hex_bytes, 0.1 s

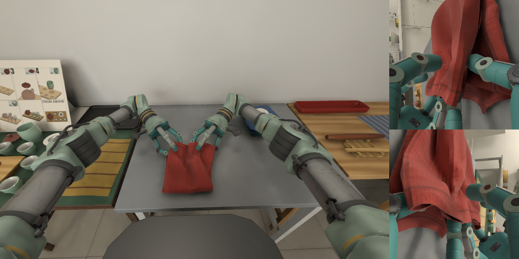R 17 434 382, -61 36 -71, -68 -69 23, 31, tips 0 -24 147, 20 12 147, -20 12 147. L -71 434 377, 65 36 -67, -67 70 -26, 31, tips 0 24 147, 20 -12 147, -20 -12 147. Base. Camera 486, 0 67 74, 100 0 0

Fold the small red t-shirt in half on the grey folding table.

8037F37F5800800800C6F8008008008008008008008008008038087F67F67F0811C65800800800800800800800800800800800800
